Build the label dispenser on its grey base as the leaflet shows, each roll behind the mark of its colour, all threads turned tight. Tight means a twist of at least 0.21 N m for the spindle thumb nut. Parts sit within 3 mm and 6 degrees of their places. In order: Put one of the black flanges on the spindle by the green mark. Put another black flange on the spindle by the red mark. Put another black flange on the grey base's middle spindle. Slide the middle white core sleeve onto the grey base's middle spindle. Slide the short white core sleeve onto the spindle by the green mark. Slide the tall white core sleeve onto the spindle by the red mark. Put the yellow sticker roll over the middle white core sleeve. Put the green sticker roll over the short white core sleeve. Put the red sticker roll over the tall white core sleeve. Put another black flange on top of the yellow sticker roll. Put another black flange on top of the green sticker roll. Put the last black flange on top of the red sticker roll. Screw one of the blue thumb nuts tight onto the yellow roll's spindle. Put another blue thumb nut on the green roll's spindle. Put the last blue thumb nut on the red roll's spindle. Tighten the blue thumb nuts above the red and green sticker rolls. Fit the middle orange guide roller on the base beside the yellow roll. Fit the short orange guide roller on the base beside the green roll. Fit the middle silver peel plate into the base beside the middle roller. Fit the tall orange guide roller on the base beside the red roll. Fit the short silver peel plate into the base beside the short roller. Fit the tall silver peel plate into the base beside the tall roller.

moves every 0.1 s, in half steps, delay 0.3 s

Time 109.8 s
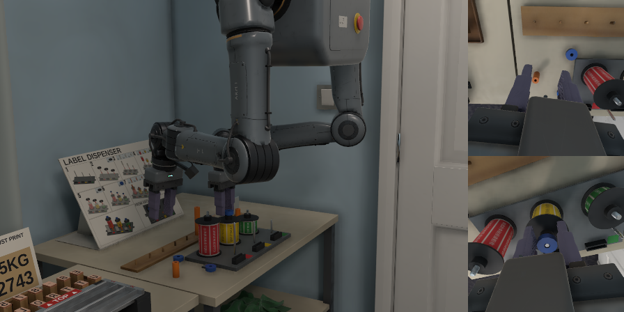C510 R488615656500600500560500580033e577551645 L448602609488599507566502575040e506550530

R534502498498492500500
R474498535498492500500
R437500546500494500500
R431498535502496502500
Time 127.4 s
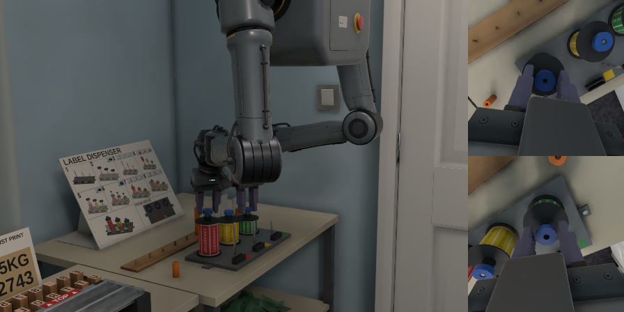C510 R507620675500600500578500562036e588549639 L478606630490595531595500531036e508550526

R500498500500500500496 L501502496470500491496
L501502494470500491500
R504500489 L501502484478500492500
R512500467 L502500465489500496500
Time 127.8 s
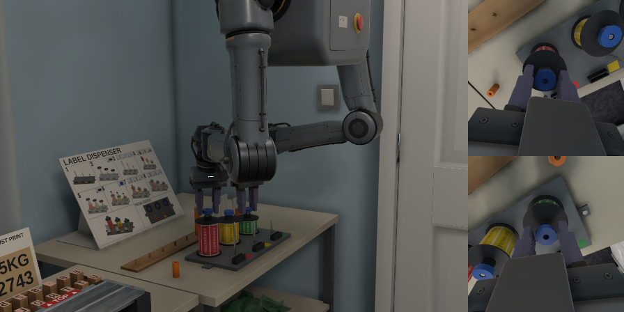C510 R507620676500600500578500562036e588549639 L478607629496599510595500531036e505551537

R520502466 L509502462
R522502488 L517502479
R502502524 L510500521
R470500562 L492500568
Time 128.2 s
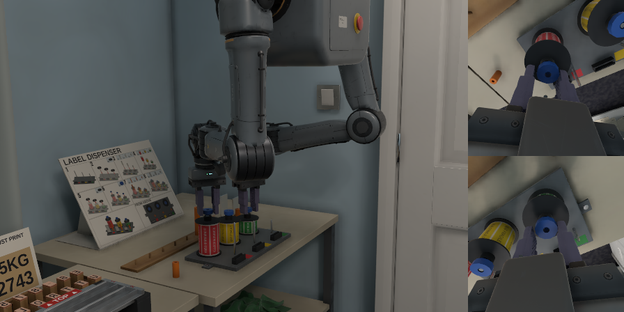C510 R509620672500600500578500562033e590548639 L479607625500600500595500531032e505551539

R452498559 L474500574
R463498531 L475498543
R494500477 L489500482
R529502434 L507504428
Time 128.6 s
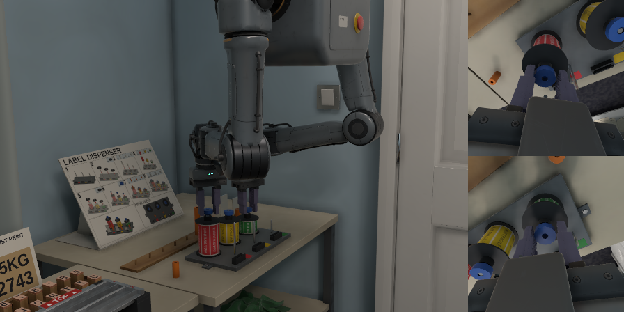C510 R505620679500600500578501562032e584549639 L477607633500600500595500531032e503551546

R548502441 L526504426
R538502471 L525502457
R504500524 L511500518
R469500566 L491500573
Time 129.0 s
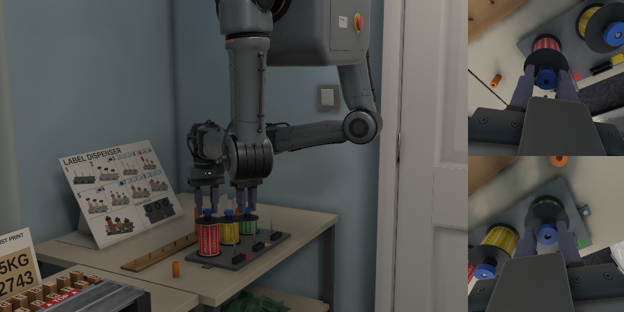C510 R509620672500600500578500562032e591548639 L479607625500600500595499531032e506551538

R452498559 L472500574
R464498529 L475498541
R493500475 L488500480
R529502434 L509502427
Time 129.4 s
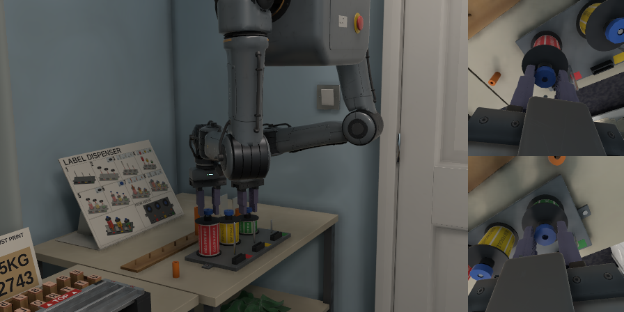C510 R506620678500600500578501563033e587548638 L478608631500600500595500532032e504551542

R548502439 L526502426
R537504469 L525502457
R504502524 L511500518
R469498566 L490500571
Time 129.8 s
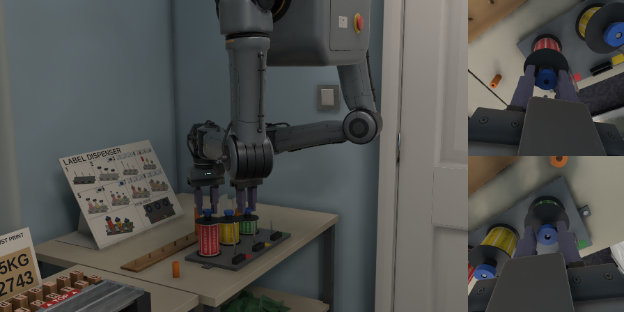C510 R508620674500600500578500562033e588549640 L478607627500600501595499531032e505551542

R452498561 L474500574
R462496529 L475498543
R494498477 L489500482
R531504434 L507502428
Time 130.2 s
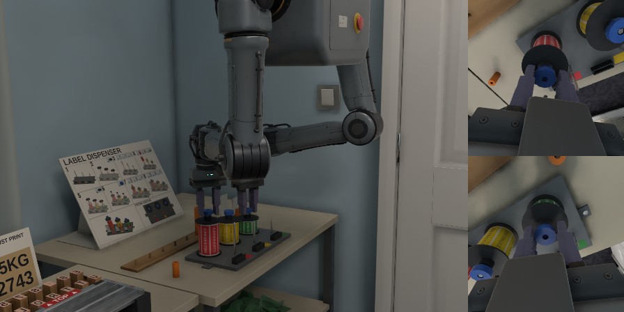C510 R504620679500600500578500563033e584549640 L477608633500600500595500531032e503551546

R550504438 L525502424
R537504469 L525504455
R504500524 L511502518
R469498566 L491498573
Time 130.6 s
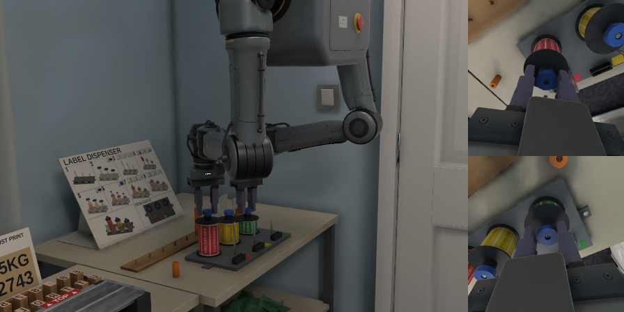C510 R509620672500600500578500562032e591548639 L479608625501600500595499531032e506551538

R452498559500502500500 L474498574
R462498529 L475498541
R495500474 L488500480
R531504432 L509502427
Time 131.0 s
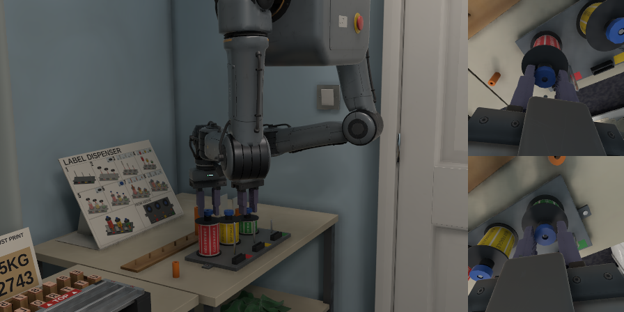C510 R504620680500600500578500562032e584549640 L477608633500600500595500531032e503551546

R548502439 L526502426
R537502469 L525502457
R504500524 L511500518
R469500566 L491500573
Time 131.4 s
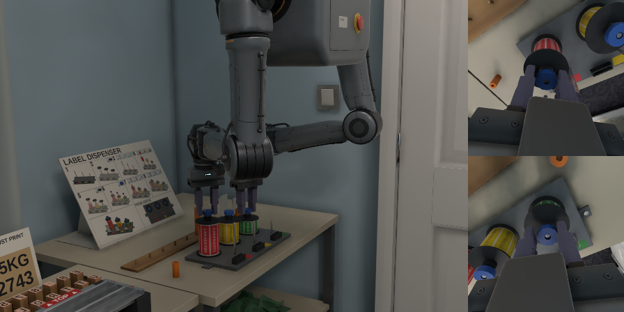C510 R509621672500600500578500562033e591548639 L479608625500600500595500531032e506551538

R452498561 L474498574
R464498529 L475498541
R495500474 L488500480
R531504434 L509504427
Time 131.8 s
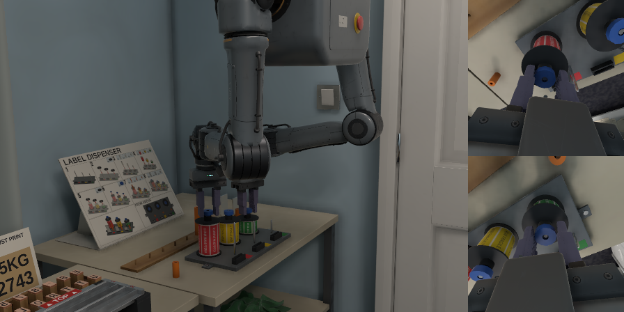C510 R506621678500600499578501562032e587548638 L478608631500600500595501531032e504551542

R548502439 L525502424
R537502469 L525502457
R504500524 L511502518
R469500568 L491500573
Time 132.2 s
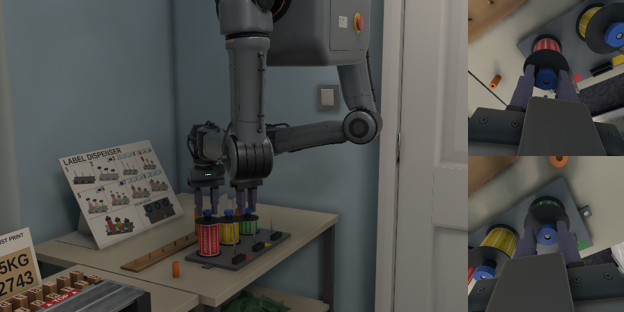C510 R508621674500600500578500562033e588549640 L478608627500600501595499531033e505551542

R452498561 L474498574
R462498529 L475498541
R493500475 L488500480
R531504432 L509502427
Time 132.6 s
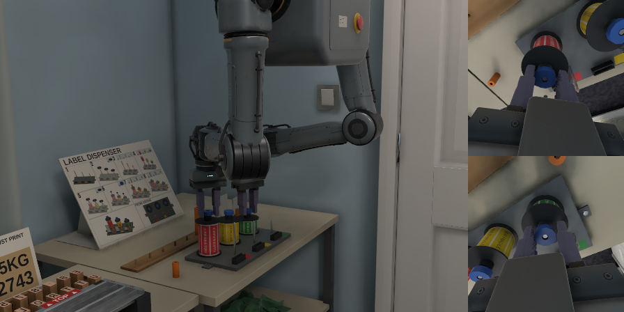C510 R505621680500600500578500562032e584549640 L477608633500600500595500531032e503551546

R550502438 L526502426
R537502469 L525502457
R504500524 L511500506
R469500566 L491498538
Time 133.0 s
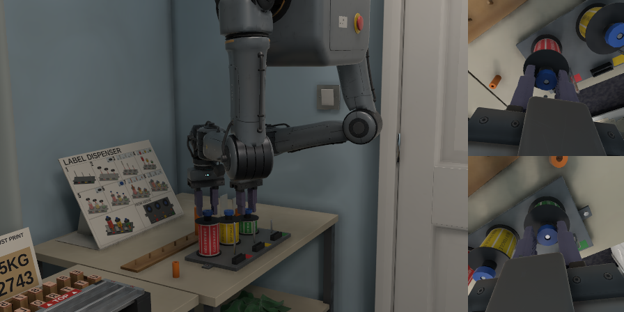C510 R509621672500600500578500562032e591548639 L479608625500600500595500531032e506551538

R452500559 L480498536
R462498529 L490500524
R494500477
R531502436
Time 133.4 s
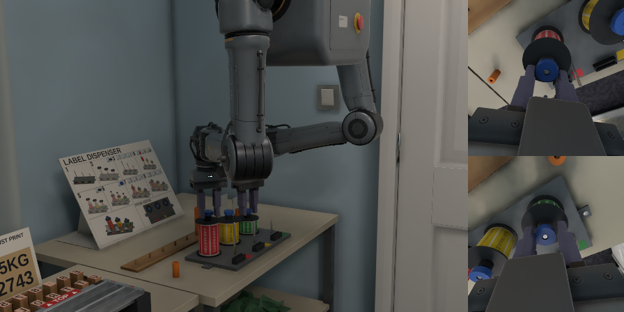C510 R506621678500600499578501562033e587548638 L479608627500600500595500531032e505551539

R548502439 L501500496
R538502471
R512502508
R481500528
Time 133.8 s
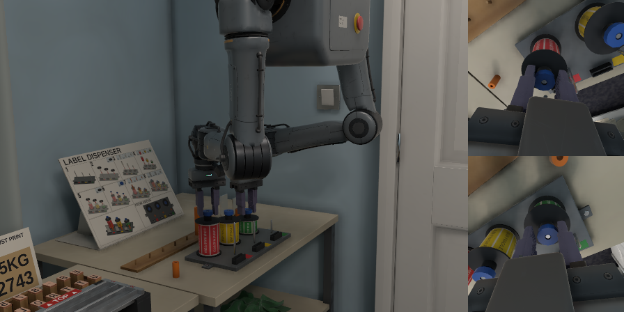C510 R508621674500600500578499562033e588549640 L478608630500600500595500531032e504551542

R468498528
hold
R496500503
hold
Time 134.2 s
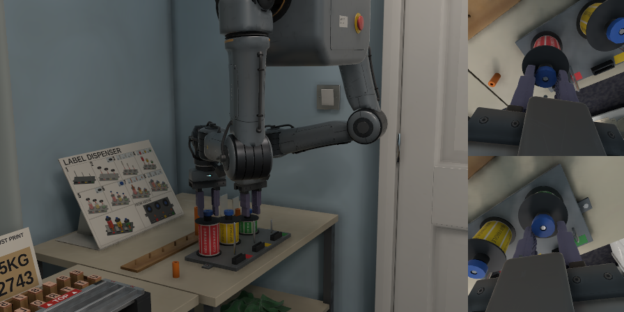C510 R507621675500600500578500562032e588548638 L478608629500600500595500531032e504551542

hold
hold
L500500478
L503500459
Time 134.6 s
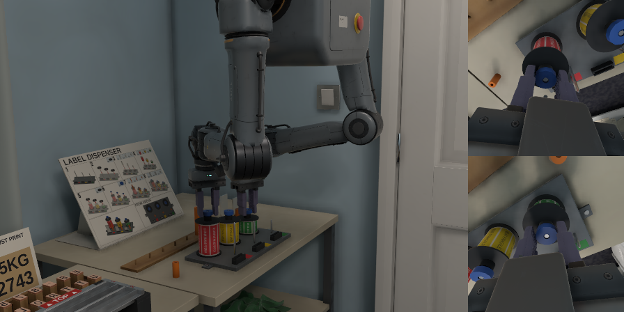C510 R507621675500600500578500562032e587549639 L478608629500600500595500531032e504551542

R500500498 L513500469
L516500497
L502500546
L481500575
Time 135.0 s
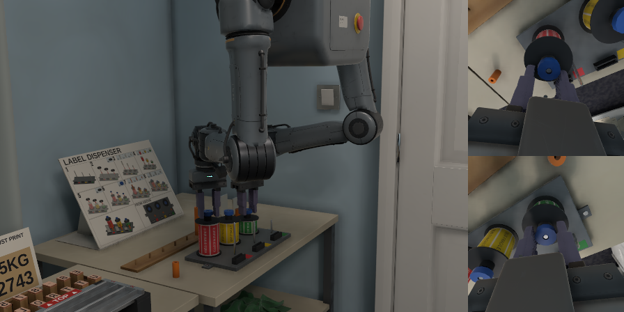C510 R507621676500600500578500562032e587549639 L479608624500600500595500531032e506551538

L474500559
L478498516
L498500476
L518500464
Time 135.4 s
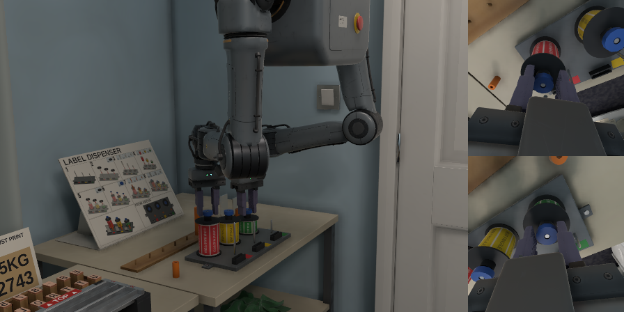C510 R507621676500600500578500562032e587549639 L477608634500600500595500531032e502551547

L515502469
hold
hold
hold
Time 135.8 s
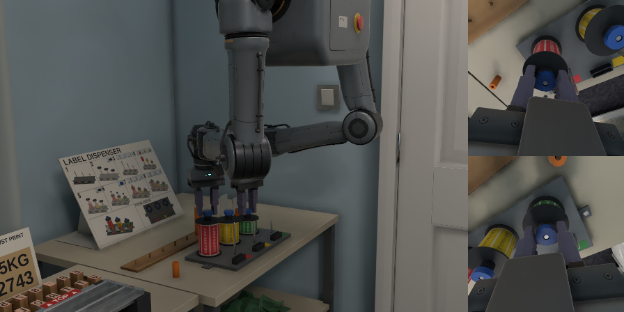C510 R507621675500600500578500562032e587549639 L478608629500600500595500531032e504551542

R500500500500500500468 L500500500500500500468
hold
R500500500
hold
hold
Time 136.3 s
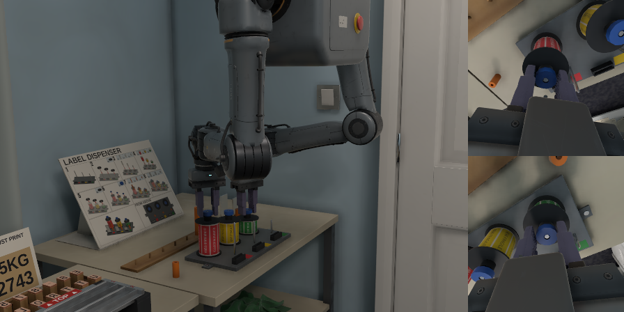C510 R507621676500600500578500562032e587549639 L478608629500600500595500531032e504551542

hold
R500500498500506500500 L500500500500506500500
R500500500500540500500 L500500500500538500500
R500500500500574500500 L500500500500574500500
